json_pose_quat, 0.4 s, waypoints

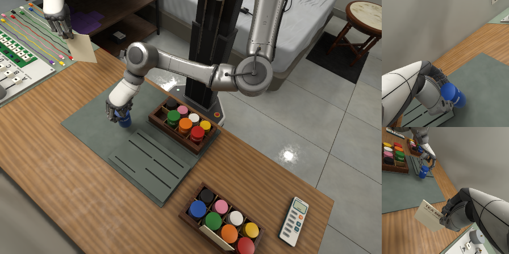R 523 -307 223, 1 0 -100, 77 64 1, 0, tips 18 46 133, 25 60 134, 7 58 132, -11 43 71. L 619 53 127, 1 -4 -100, -100 2 -1, 42, tips 14 -20 134, 26 -78 135, 7 -78 135, -11 -47 60. Base. Camera 858 465 770, -47 -24 -85, -59 80 10
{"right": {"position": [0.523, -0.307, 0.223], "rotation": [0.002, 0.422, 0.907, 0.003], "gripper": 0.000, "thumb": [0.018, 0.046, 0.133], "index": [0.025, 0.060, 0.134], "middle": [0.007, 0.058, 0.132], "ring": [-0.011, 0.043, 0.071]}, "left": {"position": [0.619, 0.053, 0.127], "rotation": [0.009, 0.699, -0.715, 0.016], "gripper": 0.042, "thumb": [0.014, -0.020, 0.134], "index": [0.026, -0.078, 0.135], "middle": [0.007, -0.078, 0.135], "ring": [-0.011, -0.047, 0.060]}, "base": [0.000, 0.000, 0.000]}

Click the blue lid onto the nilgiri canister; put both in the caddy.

{"right": {"position": [0.523, -0.307, 0.222], "rotation": [0.002, 0.422, 0.907, 0.002], "thumb": [0.022, 0.066, 0.124], "index": [0.023, 0.050, 0.130], "middle": [0.006, 0.049, 0.128]}, "left": {"position": [0.491, 0.139, 0.194], "rotation": [0.001, 0.676, -0.737, 0.001], "gripper": 0.027, "thumb": [0.019, -0.062, 0.120], "index": [0.023, -0.057, 0.129], "middle": [0.006, -0.057, 0.127]}}
